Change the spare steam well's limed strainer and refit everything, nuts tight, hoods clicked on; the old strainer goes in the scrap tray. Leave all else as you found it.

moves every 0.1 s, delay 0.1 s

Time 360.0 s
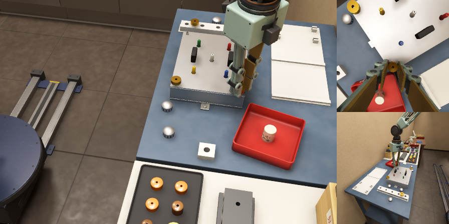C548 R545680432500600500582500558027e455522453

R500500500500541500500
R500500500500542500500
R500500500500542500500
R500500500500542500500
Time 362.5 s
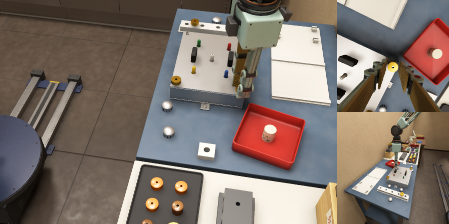C548 R545680432500600500520500402035e455522453

R500500500500459500500
R500500500500459500500
R500500500500459500500
R500500500500459500500
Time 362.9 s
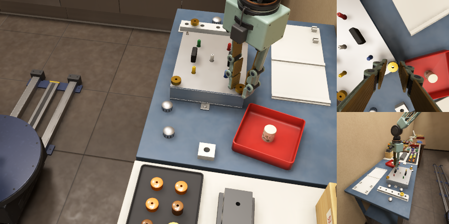C548 R545680432500600500571500430035e455522453

R500500500500459500500
R500500500500459500500
R500500500500458500500
R500500500500458500500
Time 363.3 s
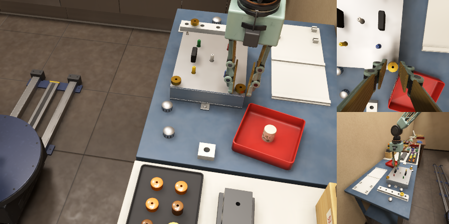C548 R545680432500600500598500483035e455522453

R500500500500459500500
R500500500500459500500
R500500500500459500500
R500500500500459500500
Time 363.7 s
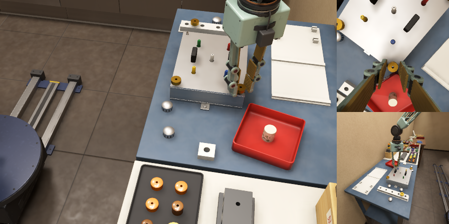C548 R545680432500600500591500542035e455522453

R500500500500459500500
R500500500500459500500
R500500500500459500500
R500500500500459500500
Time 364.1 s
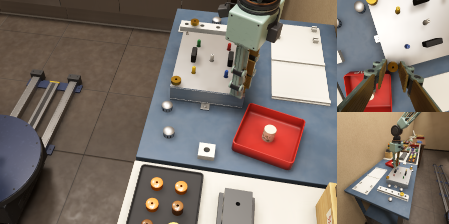C548 R545680432500600500551500586035e455522453

R500500500500459500500
R500500500500459500500
R500500500500459500500
R500500500500458500500
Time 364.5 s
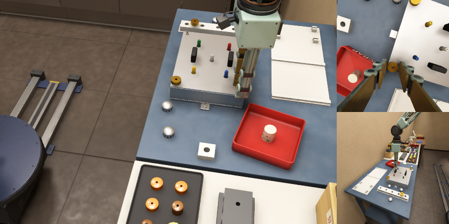C548 R545680432500600500493500600035e455522453

R500500500500458500500
R500500500500459500500
R500500500500459500500
R500500500500459500500
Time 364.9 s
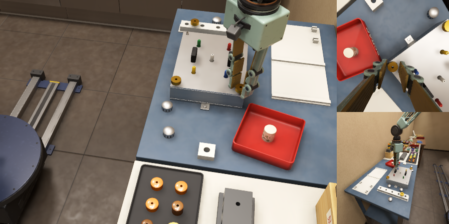C548 R545680432500600500437500578035e455522453

R500500500500459500500
R500500500500459500500
R500500500500459500500
R500500500500459500500
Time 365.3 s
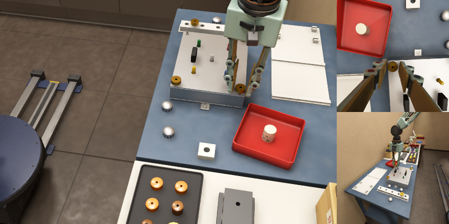C548 R545680432500600500404500529035e455522453

R500500500500459500500
R500500500500459500500
R500500500500459500500
R500500500500459500500
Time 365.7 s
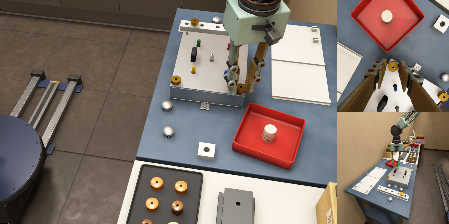C548 R545680432500600500405500469035e455523453

R500500500500464500479
R500500500500479500500
R500500500500493500500
hold
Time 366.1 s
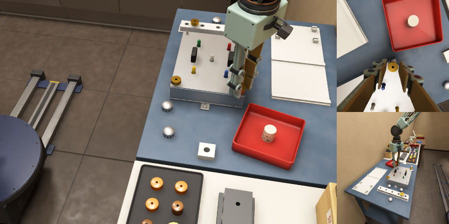C548 R545680432500600500430500428034e455522453

hold
hold
hold
hold
R500500500500517500500
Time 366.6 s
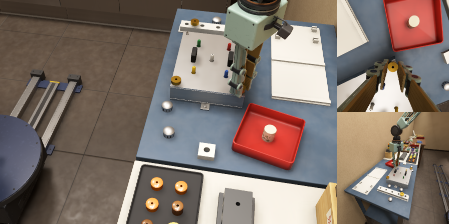C548 R545680432500600500431500428027e455522453

R500500500500534500500
R500500500500542500500
R500500500500542500500
R500500500500542500500
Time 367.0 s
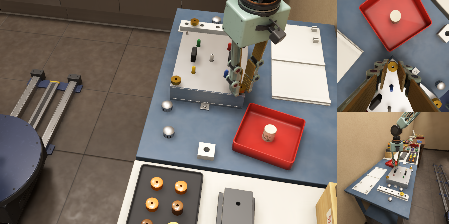C548 R545680432500600500406500467026e455523453

R500500500500542500500
R500500500500542500500
R500500500500542500500
R500500500500542500500
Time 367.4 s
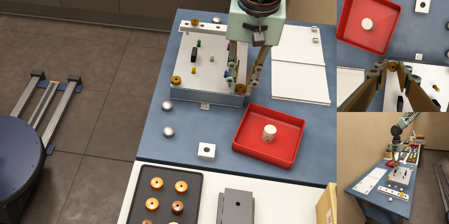C548 R545680432500600500404500527026e455523453

R500500500500542500500
R500500500500541500500
R500500500500542500500
R500500500499542500500
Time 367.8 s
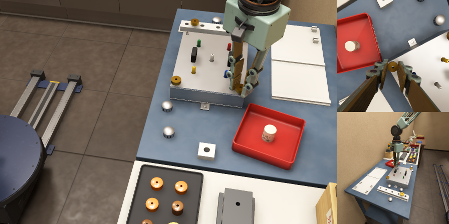C548 R545680432500600500443500582026e455523453

R500500500499542500500
R500500500500541500500
R500500500500541499500
R500500500500542500500
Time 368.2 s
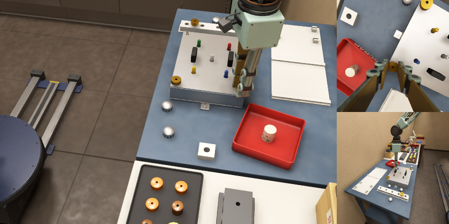C548 R545681432500600500493500600026e455523453

R500500500500542500500
R500500500500542500500
R500500500500542500500
R500500500500542500500
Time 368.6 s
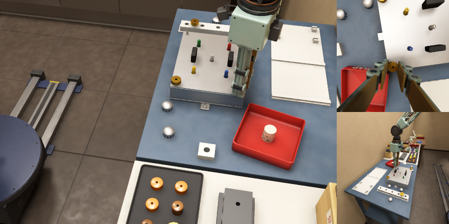C548 R545681432500600500551500586026e455523453

R500500500500542500500
R500500500500542500500
R500500500500542500500
R500500500500542500500
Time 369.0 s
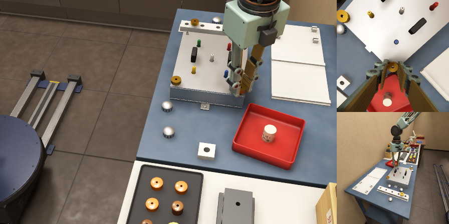C548 R545681432500600500592500540026e455523453

R500500500500540500500
R500500500500532500500
R500500500500523500500
R500500500500518500500
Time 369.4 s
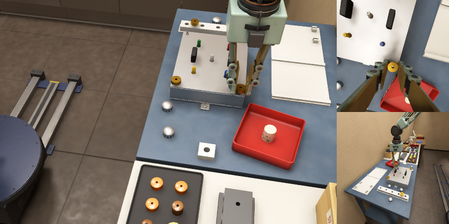C548 R545681432500600500599500489026e455523453

R500500500500517500500
R500500500500516500500
R500500500500516500500
R500500500500516500500
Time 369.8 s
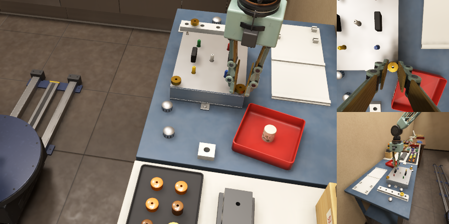C548 R545681432500600500594500466026e455523453

R500500500500516500500
R500500500500516500500
R500500500500517500500
R500500500500517500500
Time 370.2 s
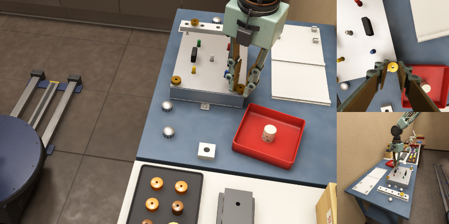C548 R545681432500600500583500445026e455523453

R500500500500516500500
R500500500500513500500
R500500500500509500500
R500500500500507500500
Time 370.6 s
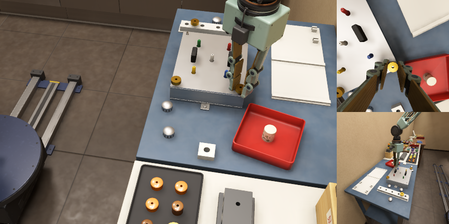C548 R545681432500600500570500429026e455523453

R500500500500506500500
R500500500500506500500
R500500500500506500500
R500500500500509500500
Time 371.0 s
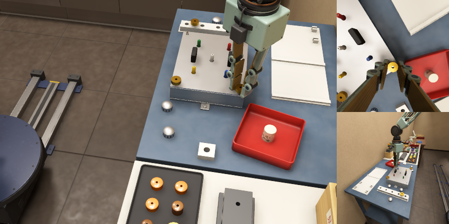C548 R545681432500600500564500423026e455523453

R500500500500514500500
R500500500500516500500
R500499500500516500500
R500499500500517500500
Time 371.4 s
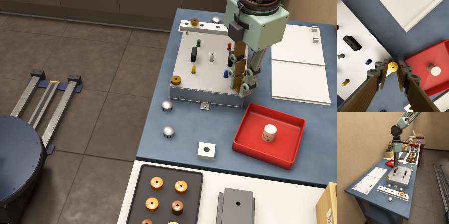C548 R545681432500600500549500413025e455523453

R500499500500517500500
R500499500500514500500
R500499500500510500500
R500499500500508500500
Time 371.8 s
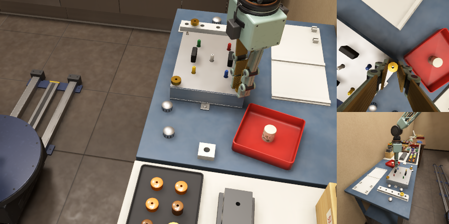C548 R545681432500600500530500404025e455523453

R500500500500498500500
hold
hold
hold
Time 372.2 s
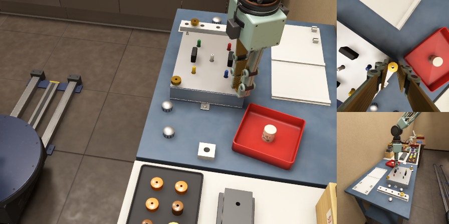C548 R545681432500600500530500405025e455523453

hold
R500500500500499500513
hold
hold
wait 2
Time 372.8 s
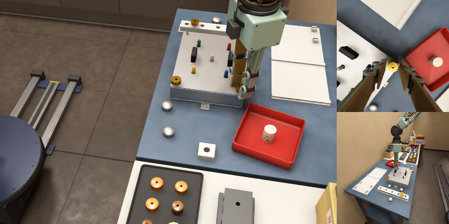C548 R545681432500600500531500405038e455523453

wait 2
R500495500
R500490500
R499483502500497500500
R498480506500493500500
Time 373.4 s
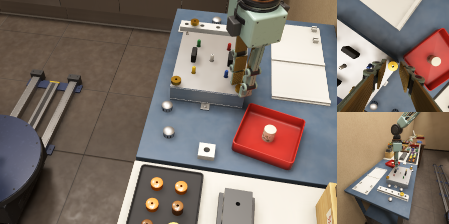C548 R545677433500600500532500405038e454520453

R494483519500486500500
R490488533500479500500
R487495545499473500500
R485497550499470501500
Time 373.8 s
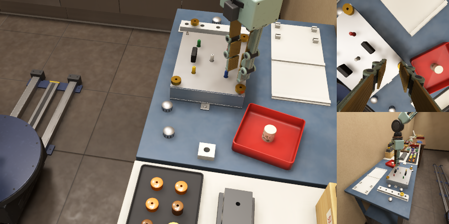C548 R542672442501600500553500415038e451514458

R484498553500468501500
R484500553500468501500
R484500553501469501500
R484501553501469502500
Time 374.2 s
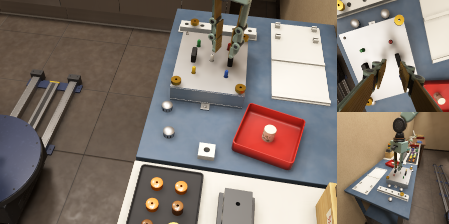C548 R535671464501600499585498448038e449506471

R484501553501468502500
R484501553501468501500
R484502553501468501500
R484504553501468501500
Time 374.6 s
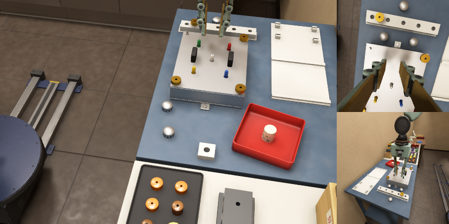C548 R529672486501600499600499492038e447502485

R485505553501469501500
R485507552501469501500
R486511548501471501500
R487515541501474501500
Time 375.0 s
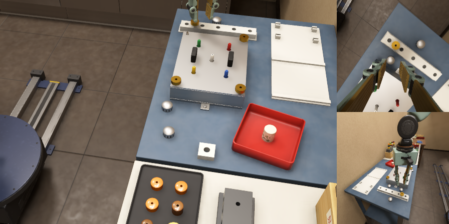C548 R523674508501600499593500537038e445500499

R492516527501482501500
R496513514501490501500
R499508504
R500503501
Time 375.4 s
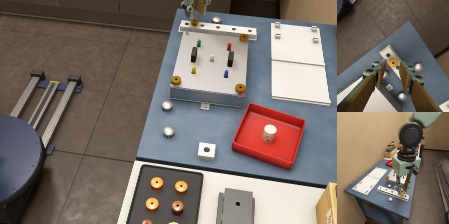C548 R520680518500600498582501557038e446503508

hold
hold
R500506500
R500512500501500499500
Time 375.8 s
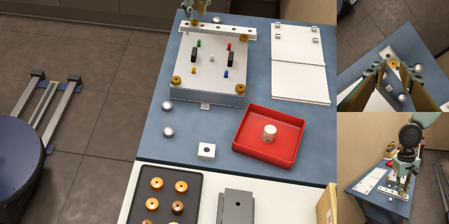C548 R520681518500600499582500557038e447504507

R501517500
R501515499
R500512500
R500508500
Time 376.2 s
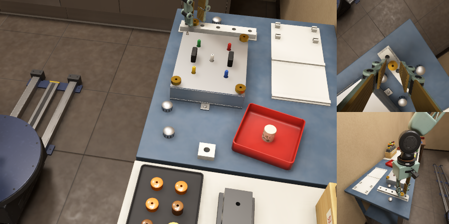C548 R520687518500600500582500557038e449508507

R500503500500500500500
R500501500
hold
R500500500500500500462
hold
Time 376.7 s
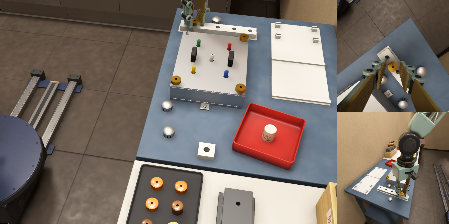C548 R520688518500600500582500557038e450509507

hold
hold
hold
hold
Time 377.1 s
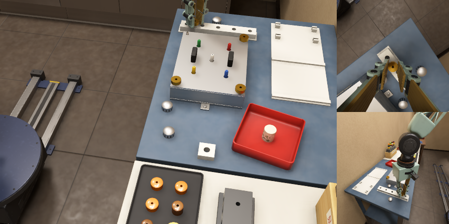C548 R520688518500600500582500557025e450509507

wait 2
R500496500500495500500
R500492500500488500500
R500488500500475500500
R500488500500465500500
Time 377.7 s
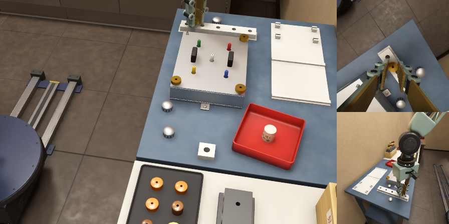C548 R520687518500600500577500564025e449508507

R499488499500460500500
R499487497500459500500
R499486496499459501500
R498487495499459501500
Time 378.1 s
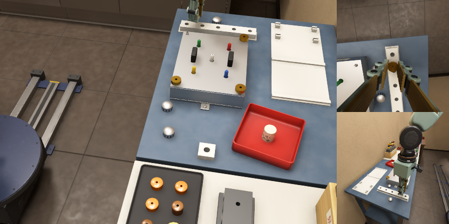C548 R520682518501600500533499595025e447504507

R498490494500459501500
R497490492500458500500
R497491490500459500500
R497491490500459500500
